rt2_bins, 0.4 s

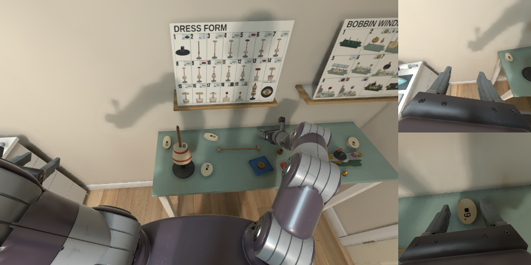R 625 -411 45, 78 10 -61, 12 -99 -1, 69. L 285 439 370, 83 14 -54, -8 -93 -37, 61. Base. Camera 18 -4 802, 63 -3 -77, -4 -100 0

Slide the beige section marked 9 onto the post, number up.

0 135 128 115 128 126 128 67 128 128 128 128 128 128 89 128 128 128
